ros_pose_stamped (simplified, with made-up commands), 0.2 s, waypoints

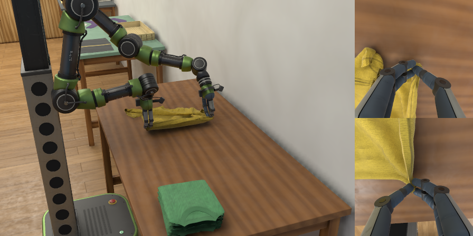R 320 -145 54, 0 0 -100, -1 -100 0, 0, tips 0 -9 146, 12 5 147, -12 5 147. L 633 -147 53, 10 -9 -99, -1 -100 9, 0, tips 0 6 146, 12 -4 148, -12 -4 148. Base. Camera -47 -1770 876, 27 86 -43, 95 -31 -3
right_pose: {position: {x: 0.3204, y: -0.1451, z: 0.0538}, orientation: {x: -1.000, y: 0.005, z: -0.001, w: 0.002}}
right_gripper: {position: 0.0000}
right_thumb: {thumb_x: 0.0000, thumb_y: -0.0087, thumb_z: 0.1456}
right_index: {index_x: 0.0115, index_y: 0.0046, index_z: 0.1466}
right_middle: {middle_x: -0.0115, middle_y: 0.0047, middle_z: 0.1465}
left_pose: {position: {x: 0.6329, y: -0.1468, z: 0.0531}, orientation: {x: 0.998, y: -0.002, z: 0.051, w: 0.045}}
left_gripper: {position: 0.0000}
left_thumb: {thumb_x: 0.0000, thumb_y: 0.0059, thumb_z: 0.1462}
left_index: {index_x: 0.0115, index_y: -0.0045, index_z: 0.1480}
left_middle: {middle_x: -0.0115, middle_y: -0.0041, middle_z: 0.1477}
base: {forward: 0.0000, left: 0.0000, turn_left: 0.000}

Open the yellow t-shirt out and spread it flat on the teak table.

right_pose: {position: {x: 0.3202, y: -0.1459, z: 0.0557}, orientation: {x: -1.000, y: 0.004, z: 0.001, w: 0.003}}
right_thumb: {thumb_x: 0.0000, thumb_y: 0.0062, thumb_z: 0.1385}
right_index: {index_x: 0.0115, index_y: -0.0064, index_z: 0.1418}
right_middle: {middle_x: -0.0115, middle_y: -0.0056, middle_z: 0.1415}
left_pose: {position: {x: 0.6327, y: -0.1472, z: 0.0545}, orientation: {x: 0.998, y: 0.000, z: 0.053, w: 0.044}}
left_gripper: {position: 0.0005}
left_thumb: {thumb_x: 0.0000, thumb_y: -0.0109, thumb_z: 0.1377}
left_index: {index_x: 0.0115, index_y: 0.0105, index_z: 0.1414}
left_middle: {middle_x: -0.0115, middle_y: 0.0097, middle_z: 0.1410}
base: {forward: 0.0000, left: -0.0002, turn_left: 0.000}
